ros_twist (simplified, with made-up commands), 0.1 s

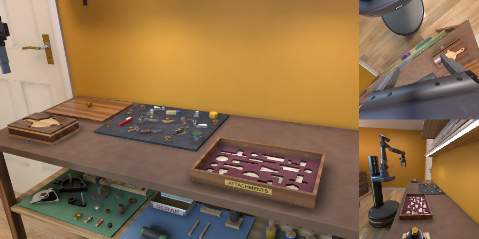R 377 125 317, 0 0 -100, 0 100 0, 110. Base. Camera 119 -926 515, 61 70 -38, 74 -68 -6

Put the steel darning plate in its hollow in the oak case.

twist: {linear: {x: 0.000, y: 0.000, z: 0.000}, angular: {x: 0.00, y: 0.00, z: 0.00}}
gripper: {position: 0.110}
cmd_vel: {linear: {x: 0.169, y: -0.253}, angular: {z: 0.28}}
